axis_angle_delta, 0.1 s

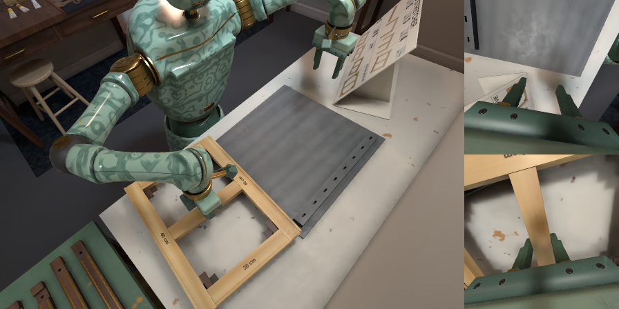R 566 -344 54, 0 0 -100, 99 -12 0, 35. L 536 218 153, -1 -1 -100, -100 0 1, 60. Base. Camera 835 -448 688, -44 36 -82, 70 71 -7

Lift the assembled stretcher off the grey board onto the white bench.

right position: 0.1 -3.1 -0.6; rotation: -0.11 0.01 0.99 4.8; gripper: 0.0
left position: 0.0 0.1 0.0
base: 0.0 0.0 0.0
